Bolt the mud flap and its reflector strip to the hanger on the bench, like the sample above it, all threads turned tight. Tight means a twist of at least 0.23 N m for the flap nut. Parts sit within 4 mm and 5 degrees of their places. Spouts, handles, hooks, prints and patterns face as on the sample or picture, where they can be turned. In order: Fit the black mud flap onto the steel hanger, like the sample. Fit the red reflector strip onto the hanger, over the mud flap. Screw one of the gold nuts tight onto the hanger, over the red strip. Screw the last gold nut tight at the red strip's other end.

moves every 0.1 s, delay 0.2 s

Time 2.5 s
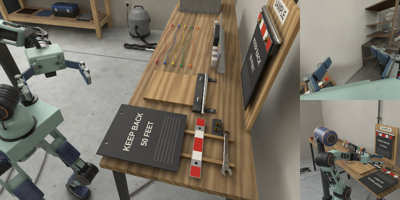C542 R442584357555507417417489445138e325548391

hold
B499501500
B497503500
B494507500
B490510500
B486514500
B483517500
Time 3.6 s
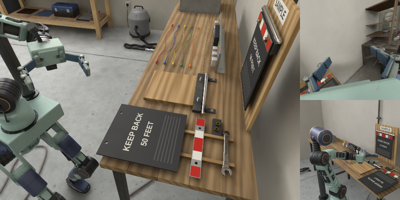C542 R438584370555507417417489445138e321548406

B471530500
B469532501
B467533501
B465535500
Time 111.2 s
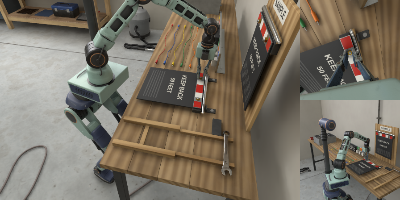C542 R571673493500600500586501450016e491566499

R500500500499558500500
R500500500499554500511
R500500500499535500500
R500500500499516500500
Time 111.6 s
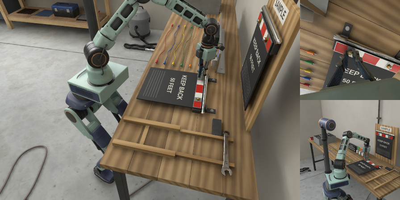C542 R571673493500600500520500402017e491568505

hold
R500500500500501500500
hold
hold
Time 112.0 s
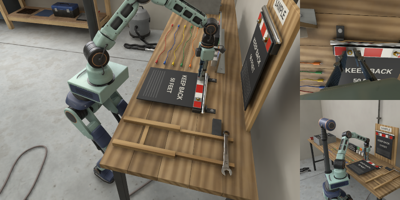C542 R571673494500600500505500400028e491568507

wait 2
R500500499500476500500
R500501499500453500500
R500501499500445500500
R500500500500444500500
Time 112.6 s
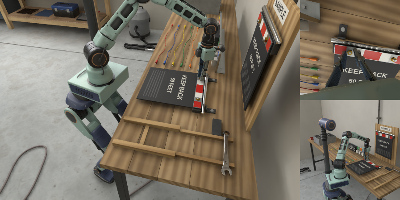C542 R571673493500600500548500412028e491567504

R500499501500443500500
R500500500500444501500
R500500500500444501500
R500500500501442500500
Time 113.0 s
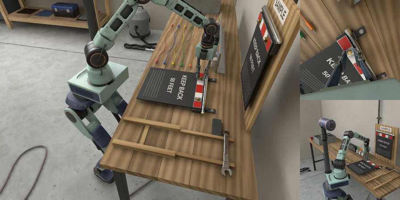C542 R570673493500600499598500478028e491565498

R500500500501442500500
R500500500500443501500
R500500500500443501500
R500500500500443501500
